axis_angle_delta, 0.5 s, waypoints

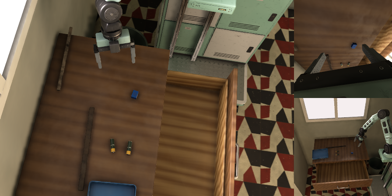R 538 -432 856, 33 16 -93, -31 95 5, 110. Camera 1113 -328 1946, -38 2 -92, -13 99 8

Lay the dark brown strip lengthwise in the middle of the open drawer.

position: 5.5 -7.2 -1.1; rotation: -0.57 -0.14 0.81 64.3
